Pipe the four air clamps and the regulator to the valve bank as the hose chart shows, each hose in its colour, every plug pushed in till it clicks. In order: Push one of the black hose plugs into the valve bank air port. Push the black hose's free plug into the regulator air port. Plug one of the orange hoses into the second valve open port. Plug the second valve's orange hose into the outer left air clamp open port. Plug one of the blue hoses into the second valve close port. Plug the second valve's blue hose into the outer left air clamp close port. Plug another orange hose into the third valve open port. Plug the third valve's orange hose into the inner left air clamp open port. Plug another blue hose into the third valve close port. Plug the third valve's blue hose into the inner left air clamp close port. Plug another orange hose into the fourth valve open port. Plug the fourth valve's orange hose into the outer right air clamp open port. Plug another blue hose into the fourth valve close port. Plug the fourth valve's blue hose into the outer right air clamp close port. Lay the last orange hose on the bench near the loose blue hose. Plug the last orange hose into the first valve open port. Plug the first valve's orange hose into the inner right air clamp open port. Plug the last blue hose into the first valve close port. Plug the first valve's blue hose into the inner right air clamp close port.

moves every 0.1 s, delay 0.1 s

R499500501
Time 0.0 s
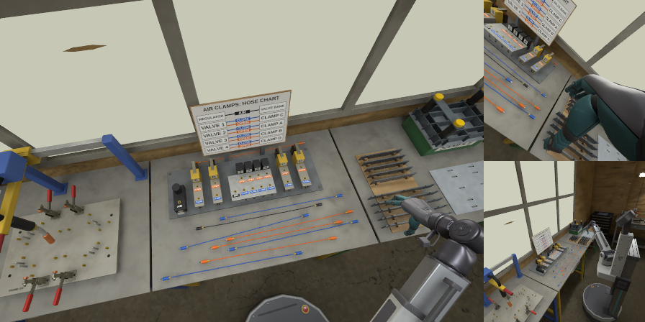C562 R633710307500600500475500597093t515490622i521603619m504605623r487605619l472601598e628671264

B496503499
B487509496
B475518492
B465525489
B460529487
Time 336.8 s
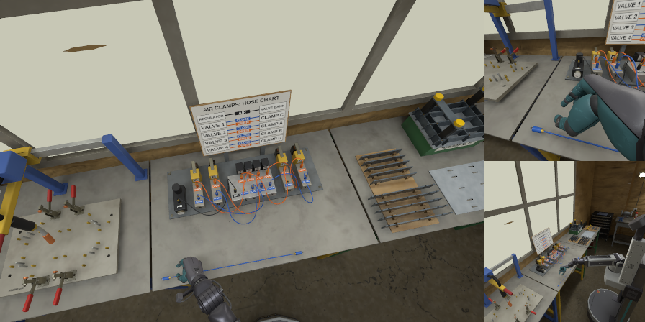C562 R428764265434575492489500599006t515530622i515565623m506537587r492531578l481532571e483727222

R478531483500496502500
R482530486500496502500
R487522490
R492514494
R497507497499499500500
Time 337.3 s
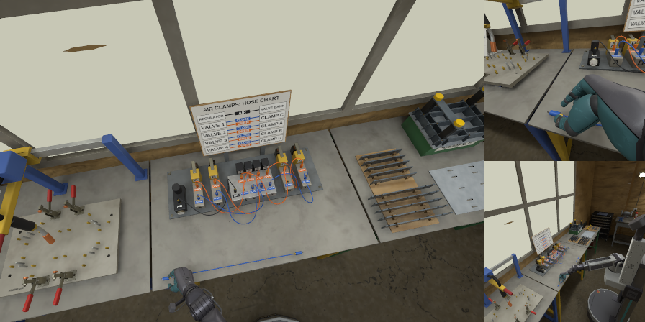C562 R419777258433573489484500599006t515530622i515565623m506537587r492531578l481532571e477739218

R500502500
hold
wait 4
R501500502
hold
hold
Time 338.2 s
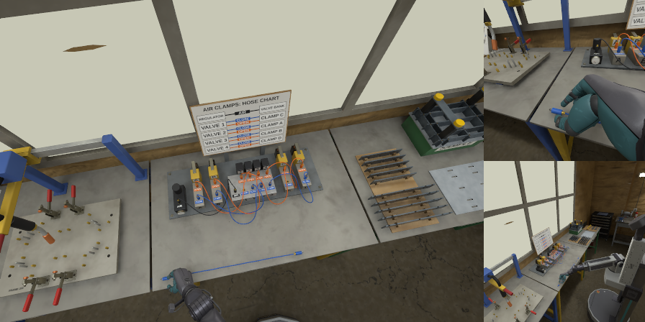C562 R418778258433573488483500598006t515530622i515565623m506537587r492531578l481532571e477739219

hold
R496503504501500501500
R492508506
R488513509501501501500
R487516510502501501500
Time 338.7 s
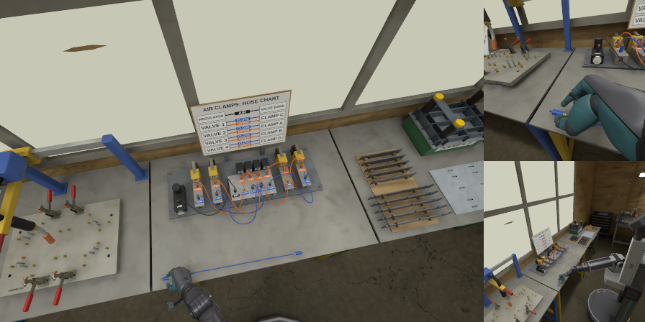C562 R415781260432573489483499599006t515530622i515565623m506537587r492531578l481532571e474742221

R491516507
R497514503
R500510501
R501508501
R501507501
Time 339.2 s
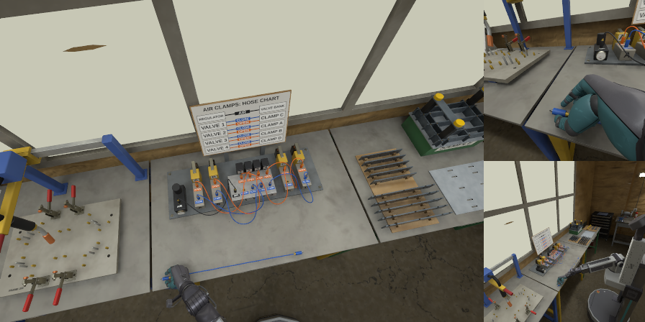C562 R413787262432573491483497599006t516530622i515565623m506537587r492531578l481532571e471748222

R501506501
hold
Rt496499500
Rt495499500
Rt494499501
Rt495500501i500498500
Rt496503500i500495499
Rt496504500
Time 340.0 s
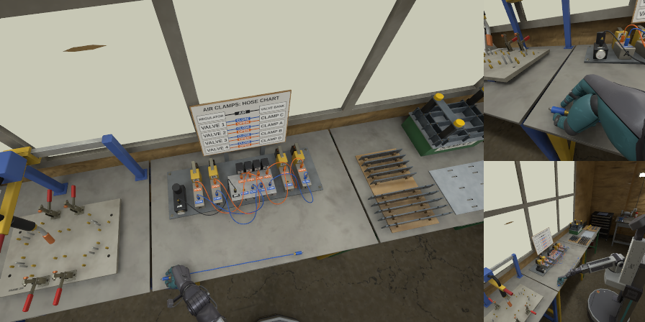C562 R413788261432572490483497599004t519531622i516563622m506537587r492531578l481532571e471749222

R499504501
Rt496504500i500501500
Rt496504500i500502500
Rt496504500
Rt495505500i499503501
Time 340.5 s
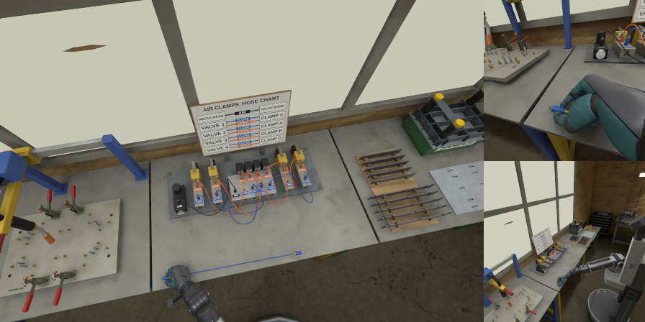C562 R413788261432572490484497599000t520535622i516562622m506537587r492531578l481532571e471749222

Rt495503499i499504501m500500499l501500500
Rt496508496i500497499m500499497r500499497l501500497
Rt497514493i501490497m500498496r500499496l502499496
Ri502489497m500498496r500499496
Rt499512495i502490497m501498496r500499496l502500496
